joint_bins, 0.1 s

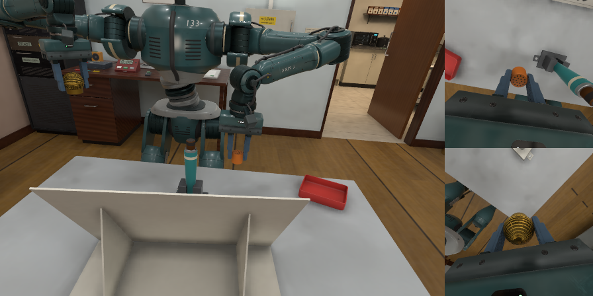R joints 110 67 -94 131 -75 95 -167, 328 -243 310, 1 1 -100, 79 -62 0, 53. L joints 97 58 -110 118 87 -75 60, 393 238 166, 0 -1 -100, 0 -100 1, 31. Torso joints 410. Base. Camera 1036 227 506, -89 -5 -45, -8 100 5

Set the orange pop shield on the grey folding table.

128 128 127 128 128 128 128 102 119 125 124 123 119 137 129 58 128 128 128 128
